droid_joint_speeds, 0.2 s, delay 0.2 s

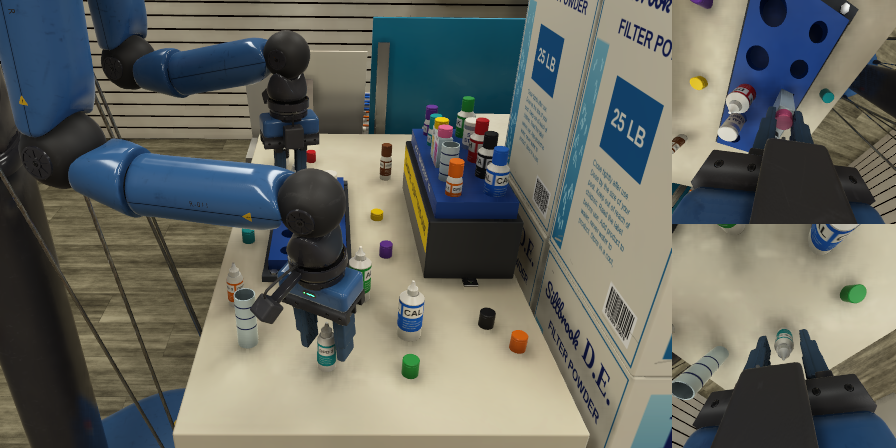R joints 30 -11 104 8 -91 -78, 350 -332 45, 10 11 -99, 75 -67 0, 44. L joints -33 -4 109 0 -104 -53, 356 34 106, 0 -1 -100, -100 -6 0, 24. Torso joints 845. Base. Camera 235 -915 566, 18 85 -50, 98 -20 1

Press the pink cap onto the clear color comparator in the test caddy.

[0.01, -0.02, 0.02, 0.00, 0.00, -0.01, 0.96, -0.01, -0.02, -0.02, 0.00, 0.05, 0.01, 0.99, 0.000, 0.000, 0.000, 0.00]
